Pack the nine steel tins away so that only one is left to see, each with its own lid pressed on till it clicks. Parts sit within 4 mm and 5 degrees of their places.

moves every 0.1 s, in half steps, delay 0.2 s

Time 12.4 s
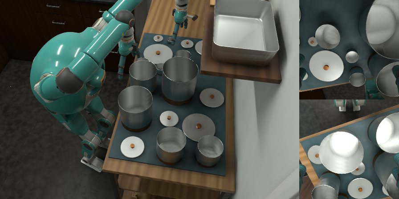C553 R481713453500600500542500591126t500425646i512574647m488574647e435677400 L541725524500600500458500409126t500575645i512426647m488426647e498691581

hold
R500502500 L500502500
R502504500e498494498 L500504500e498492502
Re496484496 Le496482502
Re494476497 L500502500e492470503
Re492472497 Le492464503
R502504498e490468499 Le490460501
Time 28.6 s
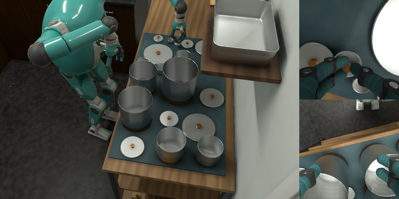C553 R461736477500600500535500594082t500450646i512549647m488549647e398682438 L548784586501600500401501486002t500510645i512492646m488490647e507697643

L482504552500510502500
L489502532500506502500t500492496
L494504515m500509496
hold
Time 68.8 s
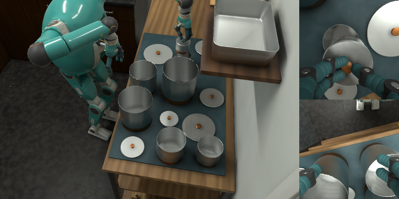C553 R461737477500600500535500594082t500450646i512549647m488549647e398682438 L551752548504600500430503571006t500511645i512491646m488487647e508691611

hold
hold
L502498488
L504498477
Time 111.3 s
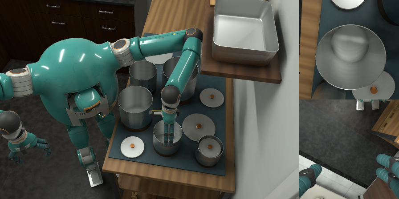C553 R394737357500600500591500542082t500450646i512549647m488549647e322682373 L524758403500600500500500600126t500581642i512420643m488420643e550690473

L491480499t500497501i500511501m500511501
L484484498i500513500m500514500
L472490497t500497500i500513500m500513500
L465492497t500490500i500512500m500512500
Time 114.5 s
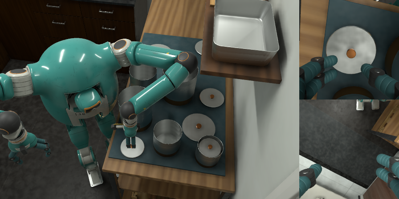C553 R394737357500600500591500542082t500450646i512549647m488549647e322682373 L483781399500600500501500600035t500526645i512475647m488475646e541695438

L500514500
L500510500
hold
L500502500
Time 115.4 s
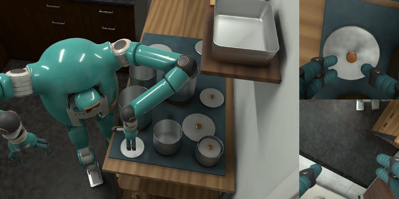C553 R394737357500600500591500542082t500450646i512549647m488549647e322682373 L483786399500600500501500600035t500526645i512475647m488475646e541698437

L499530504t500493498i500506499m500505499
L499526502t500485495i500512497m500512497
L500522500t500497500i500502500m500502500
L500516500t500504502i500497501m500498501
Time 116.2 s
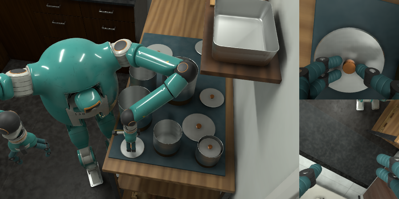C553 R394737357500600500591500542082t500450646i512549647m488549647e322682373 L482795400500600500501500600024t500521645i512480646m488480646e541703435

Lt500494499i500505500m500504500
hold
Lt500494500m500504500
Lt500495500i500505500m500504500
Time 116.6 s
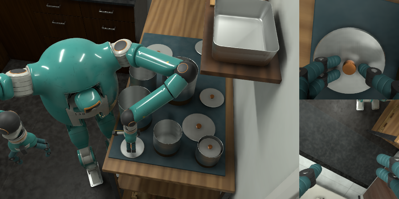C553 R394737357500600500591500542082t500450646i512549647m488549647e322682373 L482795400500600500501500600020t500519645i512482647m488481646e541703435

Lt500501500i500505500m500504500
Lm500504500
Li500501500m500505500
Li500499500m500505500
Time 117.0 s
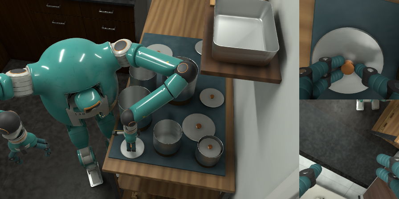C553 R394737357500600500591500542082t500450646i512549647m488549647e322682373 L482795400500600500501500600015t500517646i512486647m488485646e541703435

Lm500502500
Lt500490496i500508497m500506497
Lt500483493i500514495m500511495
Lt500486495i500511496m500509496
Lt500486494i500511496m500511495
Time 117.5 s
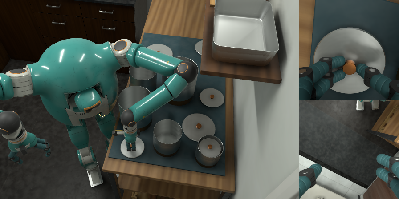C553 R394737357500600500591500542082t500450646i512549647m488549647e322682373 L482795400500600500501500600012t500517645i512488646m488488646e541703435

Lt500483493i500512495m500514494
Lt500482492i500514494m500515493
hold
Lt500482492
L500492500
L501476498
L507464483
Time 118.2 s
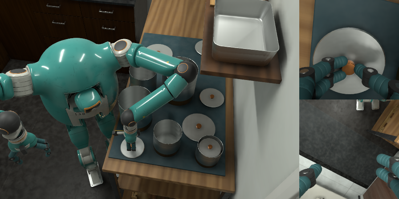C553 R394737357500600500591500542082t500450646i512549647m488549647e322682373 L482795400500600500501500600010t500516644i512490646m488489646e541703435

L517460456
L531460431e491478496
L544458416
L554456413
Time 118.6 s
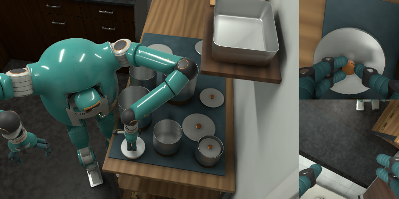C553 R394737357500600500591500542082t500450646i512549647m488549647e322682373 L485787394500600500501500600010t500516644i512490646m488488646e540698436

L561456416500502500500
L569456422
L577458432
L586458444e497492500
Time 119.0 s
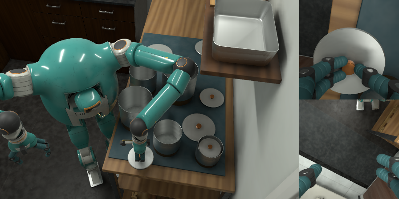C553 R394737357500600500591500542082t500450646i512549647m488549647e322682373 L497778376500600500502500600010t500516644i512490646m488488646e539697434

L596460456501502498500
L604462469
L607470486t500481491i500515493m500516493
L610472499t500482492i500514494m500515494
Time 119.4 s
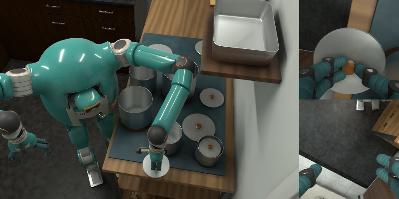C553 R394737357500600500591500542082t500450646i512549647m488549647e322681373 L516769364500600501503499600010t500516644i512490646m488488646e539697435

L609478510498502499500e517498525
L603484518e516498526
L588488522e515502523
L569490521e512502521
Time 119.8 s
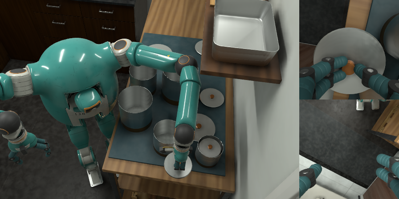C553 R394737357500600500591500542082t500450646i512549647m488549647e322682373 L536764364500600500503500600010t500516644i512490646m488488646e542697439

L547502517e508504513
L527500510
hold
hold
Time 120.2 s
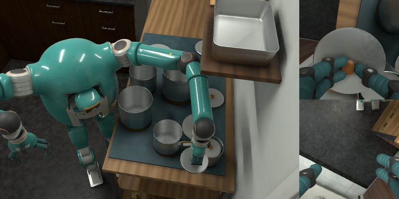C553 R394737357500600500591500542082t500450646i512549647m488549647e322682373 L552762368500600500504500600010t500516644i512490646m488488646e544698443

hold
hold
L511498513501500498500
L526496526
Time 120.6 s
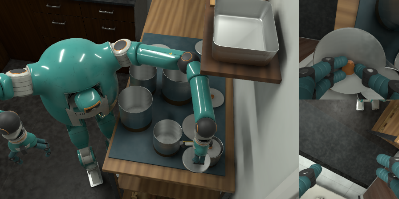C553 R394737357500600500591500542082t500450646i512549647m488549647e322682373 L553762369500600500504500600010t500516644i512490646m488488646e544698443

L544498545501500496500
L555504557502502494500
L557510561
L553512553501500498500
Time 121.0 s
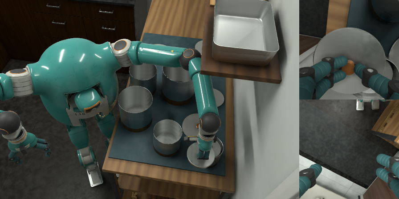C553 R394737357500600500591500542082t500450646i512549647m488549647e322682373 L560762375502600500504499600010t500516644i512490646m488488646e546698448

L540510539
L526508526
L512508514
L505508504
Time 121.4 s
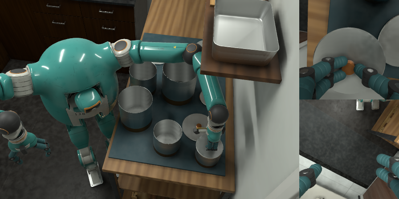C553 R394737357500600500591500542082t500450646i512549647m488549647e322682373 L570765386504600501504499600010t500516644i512490646m488488646e550699458

L500508500
L500506500
L502504501
L503502502
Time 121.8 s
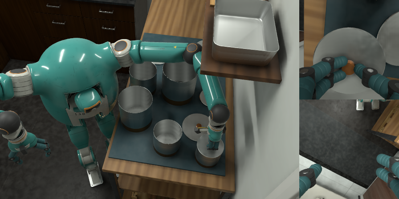C553 R394737357500600500591500542082t500450646i512549647m488549647e322682373 L571766387504600501504499600010t500516644i512490646m488488646e551699459

L502502504
L504502505499500502500
L503502502496500505500e500496507
L502504501494500505500
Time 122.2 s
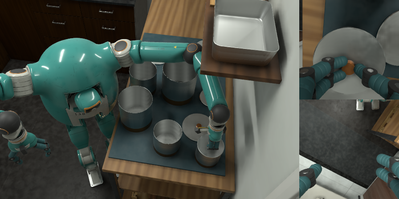C553 R394737357500600500591500542082t500450646i512549647m488549647e322682373 L572767387504600501504499600010t500516644i512490646m488488646e551700459

L500504500495500504500
L500506503498500503500
hold
L500500500
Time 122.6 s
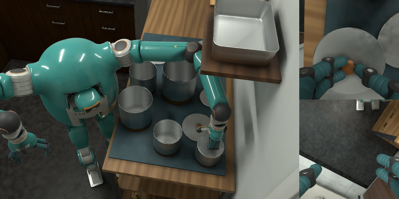C553 R394737357500600500591500542082t500450646i512549647m488549647e322681373 L572768387501600498504502600010t500516644i512490646m488488646e551699460

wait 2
L500502500
L500506500
L500508500
L500508500
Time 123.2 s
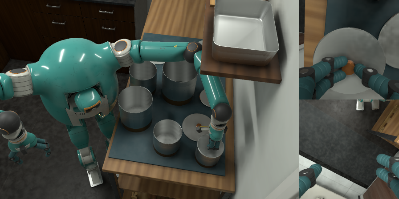C553 R394737357500600500591500542082t500450646i512549647m488549647e322681373 L572768387500600497504503600010t500516644i512489646m488488646e551700461

L500512500t500480490i500517492m500517492
L500516500t500477489i500519491m500519491
L500520500t500475487i500521490m500521490
L500522500i500520490
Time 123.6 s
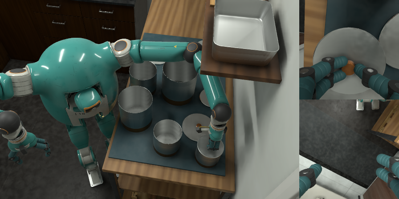C553 R394737357500600500591500542082t500450646i512549647m488549647e322681373 L572769387500600497504503600009t500515644i512490645m488489646e551700461

L499526502t500474486m500520490
L499528502
L501502498
R504500498
hold
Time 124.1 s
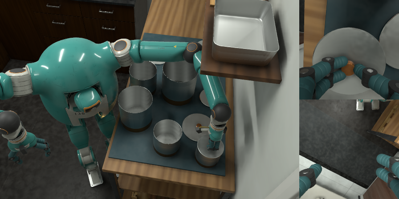C553 R394737357500600500591500542082t500450646i512549647m488549647e322681373 L572769387500600497504503600009t500515644i512490645m488488646e551700461

L500502500
hold
hold
L497492500
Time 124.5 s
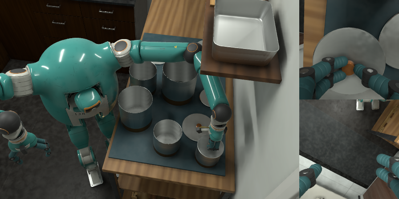C553 R394737357500600500591500542082t500450646i512549647m488549647e322682373 L572769387500600497504503600009t500515644i512490645m488489645e551700460

L496480499
L488464493
R497500500 L473452486
L457448474
L446442465500502500500
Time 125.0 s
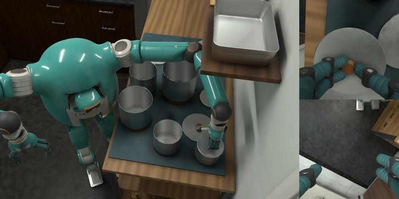C553 R395737357500600500591500542082t500450646i512549647m488549647e322682373 L570764387500600497504503600009t500515644i512490646m488488646e551698461

L435434453e482472464
L429432448500502500500e476470455
L425432447e472470450
L422434451500502500500e471472452
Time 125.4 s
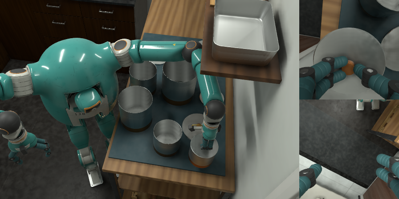C553 R394737357500600500591500542082t500450646i512549647m488549647e322681373 L558752379500600497505503600009t500515644i512490646m488488646e547693454

L419440458e472474457
L419442468500502500500e474474468
L425452485e479474482
L430462498499502502500e486478492
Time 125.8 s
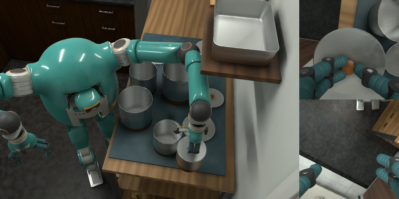C553 R394737356500600500591500542082t500450646i512549647m488549647e322681373 L541739369500600497506503600009t500515644i512490646m488488646e541687445

L442472508e492480501
L455480511502502501500
L469490512502502501500
L479492509
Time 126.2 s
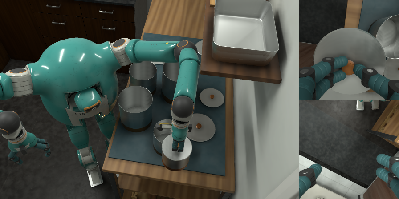C553 R394737357500600500591500542082t500450646i512549647m488549647e322681373 L529732368500600497508503600009t500515644i512490646m488488646e539684444

L488496506
hold
hold
L500496500
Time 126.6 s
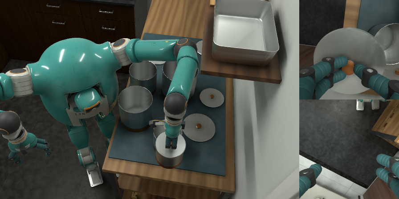C553 R394737357500600500591500542082t500450646i512549647m488549647e322681373 L523731370500600497508503600009t500515644i512490646m488488646e539683445

hold
hold
hold
L499494512
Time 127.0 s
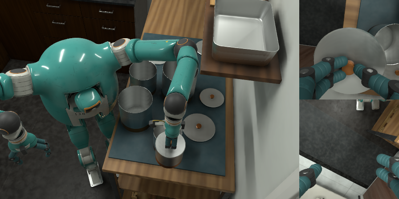C553 R394737357500600500591500542082t500450646i512549647m488549647e322681373 L524731370500600497508503600009t500515644i512490646m488488646e539683445

L498492523
L501490540
L500492554
L500494572499500502500
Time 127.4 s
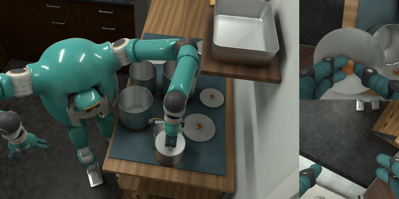C553 R394737356500600500591500542082t500450646i512549647m488549647e322681373 L523731374500600497508503600009t500515644i512490646m488488646e541682449

L500496584
L500496584
L499498579500500500500e515498575
L500500564
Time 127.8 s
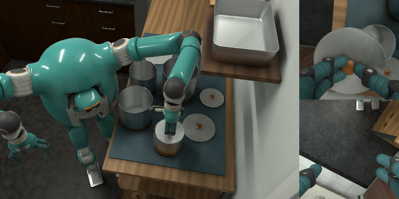C553 R394737357500600500591500542082t500450646i512549647m488549647e322681373 L524730389499600496508504600009t500515644i512490646m488488646e546683465

L499506552
L500522534
L500538517499500502500
L500556507
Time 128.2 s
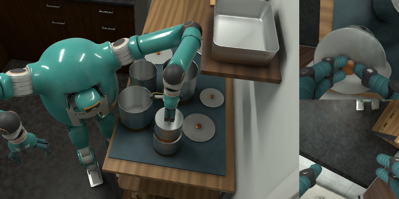C553 R394737357500600500591500542082t500450646i512549647m488549647e322681373 L524732402499600496508504600009t500515644i512490646m488488646e548684476

L500570503
L499574502
L500568500
L500556500
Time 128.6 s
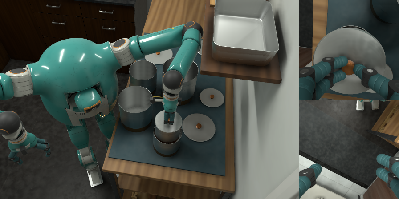C553 R394737357500600500591500542082t500450646i512549647m488549647e322682373 L524744404499600496508505600009t500515644i512490646m488488646e550687478

L499546502e502506497
L499532502
L498518499
L500506500
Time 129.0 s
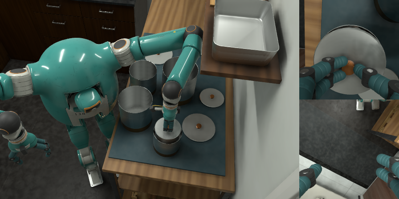C553 R394737357500600500591500542082t500450646i512549647m488549647e322682373 L524757404499600496508504600009t500515644i512490646m488488646e551690477

L500500500
hold
hold
L500506500
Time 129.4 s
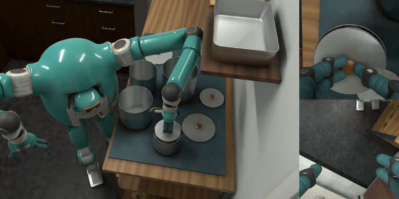C553 R394737357500600500591500542082t500450646i512549647m488549647e322682373 L524760404499600495508505600009t500515644i512490646m488488646e551691476

L502516501498500499500
L500522503
L500520503
L500516500
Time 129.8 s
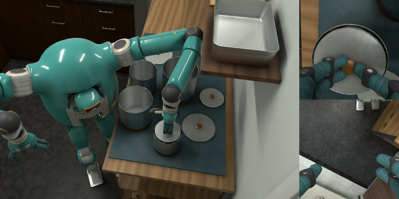C553 R394737357500600500591500542082t500450646i512549647m488549647e322682373 L524763404499600495508505600009t500515644i512490646m488488646e551692476

L500510500
L500506500
L500508500t500480491i500516493m500516493
Lt500493497i500506498m500505498
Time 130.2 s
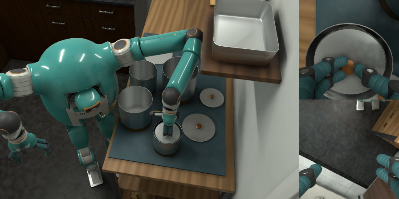C553 R394737357500600500591500542082t500450646i512549647m488549647e322682373 L524767404499600495508505600009t500515644i512490646m488488646e552693476

Lt500501500i500499500m500499500
Lt500502500i500498500m500498500
Lt500502500i500498500m500498500
hold
hold
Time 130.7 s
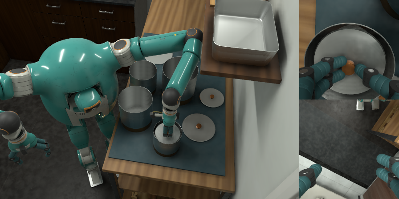C553 R394737357500600500591500542082t500450646i512549647m488549647e322682373 L524768404499600495508505600014t500518644i512487646m488485646e552693476

L500490500
L500478500
L500462500m500500499
L500456500i500496500m500497500
L500462500t500500501i500495500
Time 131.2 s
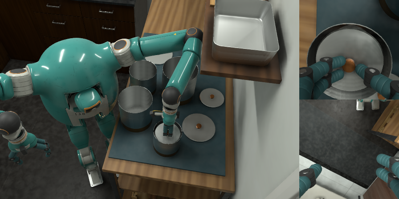C553 R394737357500600500591500542082t500450646i512549647m488549647e322682373 L524764404499600495508505600015t500518644i512487646m488485646e551692477

L500474500t500501501
L500486500
hold
hold
